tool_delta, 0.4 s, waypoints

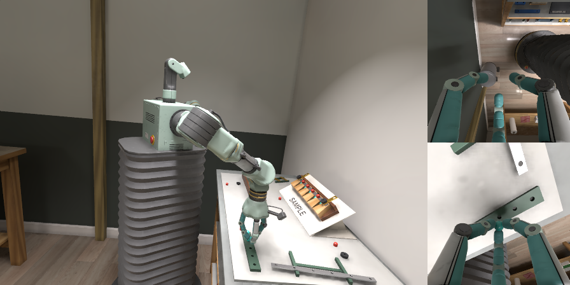R 178 484 730, 0 100 0, -88 0 -48, 14, tips 0 -15 146, 13 8 146, -12 7 146. L -126 349 1651, 0 100 0, 51 0 -86, 44, tips 0 30 147, 25 -15 146, -26 -15 147. Base. Camera 547, 2 21 98, 100 -9 0

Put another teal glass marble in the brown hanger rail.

R429445465500500502487t500505498i491496496m508495496 L500500500500500500501t500500499i500500500m500500500 B500500500
